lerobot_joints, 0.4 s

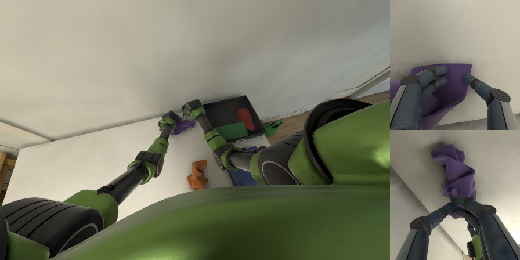R joints -11 13 78 2 -51 -154, 609 -71 109, -1 33 -94, -99 15 6, 0, tips 0 -9 145, 12 6 146, -12 7 146. L joints -24 24 49 -40 -79 -76, 569 72 27, 0 -2 -100, 35 94 -2, 29, tips 0 23 145, 12 -23 146, -12 -22 146. Torso joints 771. Base. Camera 95 -17 955, 42 -11 -90, -26 -97 0
{"right_j1.pos": -10.9, "right_j2.pos": 13.4, "right_j3.pos": 77.8, "right_j4.pos": 2.4, "right_j5.pos": -50.9, "right_j6.pos": -153.9, "right_grip.pos": 0, "right_thumb_x.pos": 0.0, "right_thumb_y.pos": -8.7, "right_thumb_z.pos": 144.6, "right_index_x.pos": 11.5, "right_index_y.pos": 5.9, "right_index_z.pos": 146.1, "right_middle_x.pos": -11.5, "right_middle_y.pos": 6.6, "right_middle_z.pos": 145.7, "left_j1.pos": -24.4, "left_j2.pos": 24.5, "left_j3.pos": 49.0, "left_j4.pos": -39.6, "left_j5.pos": -79.1, "left_j6.pos": -76.3, "left_grip.pos": 23, "left_thumb_x.pos": 0.0, "left_thumb_y.pos": 23.4, "left_thumb_z.pos": 145.1, "left_index_x.pos": 11.5, "left_index_y.pos": -22.6, "left_index_z.pos": 146.3, "left_middle_x.pos": -11.5, "left_middle_y.pos": -22.4, "left_middle_z.pos": 146.2, "t1.pos": 770.7, "forward.pos": 0.0, "left.pos": 0.0, "turn_left.pos": 0.0}

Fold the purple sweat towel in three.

{"right_j1.pos": -10.9, "right_j2.pos": 13.4, "right_j3.pos": 77.8, "right_j4.pos": 2.5, "right_j5.pos": -50.9, "right_j6.pos": -153.9, "right_grip.pos": 0, "right_thumb_x.pos": 0.0, "right_thumb_y.pos": 13.2, "right_thumb_z.pos": 132.5, "right_index_x.pos": 11.5, "right_index_y.pos": -11.5, "right_index_z.pos": 137.6, "right_middle_x.pos": -11.5, "right_middle_y.pos": -10.5, "right_middle_z.pos": 137.4, "left_j1.pos": -24.6, "left_j2.pos": 24.9, "left_j3.pos": 47.8, "left_j4.pos": -39.7, "left_j5.pos": -78.5, "left_j6.pos": -75.7, "left_grip.pos": 23, "left_thumb_x.pos": 0.0, "left_thumb_y.pos": 23.7, "left_thumb_z.pos": 145.2, "left_index_x.pos": 11.5, "left_index_y.pos": -22.9, "left_index_z.pos": 146.4, "left_middle_x.pos": -11.5, "left_middle_y.pos": -22.7, "left_middle_z.pos": 146.3, "t1.pos": 770.7, "forward.pos": 0.0, "left.pos": 0.1, "turn_left.pos": 0.0}
